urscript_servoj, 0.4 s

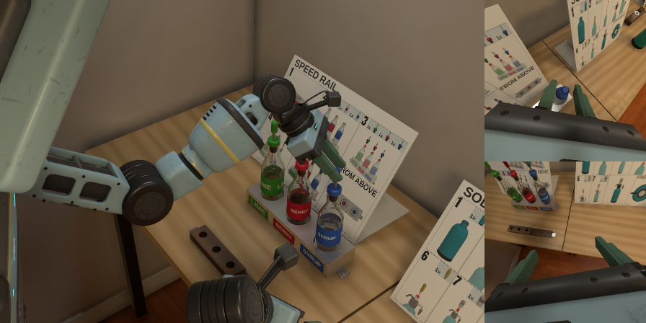R joints 63 29 -51 126 -134 89 33, 443 -50 1072, 50 42 -76, 65 -76 0, 110. L joints 60 4 11 71 21 -89 141, 676 268 1025, 55 -35 -75, -54 -84 0, 33. Torso joints 505. Base. Camera 247 -536 1794, 21 74 -64, 96 -28 0
servoj([1.1010, 0.5136, -0.8975, 2.2035, -2.3337, 1.5452, 0.5763]) # right
rq_move(0) # right
servoj([1.0522, 0.0625, 0.1975, 1.2360, 0.3679, -1.5549, 2.4624]) # left
rq_move(179) # left
set_torso([0.505])
set_base([0.000, 0.000, 0.0000])

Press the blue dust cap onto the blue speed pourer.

servoj([1.0991, 0.5132, -0.8991, 2.2027, -2.3347, 1.5445, 0.5766]) # right
servoj([0.9733, 0.0969, 0.2126, 1.3956, 0.4163, -1.6465, 2.4737]) # left
rq_move(142) # left
set_base([0.000, 0.000, 0.0001])
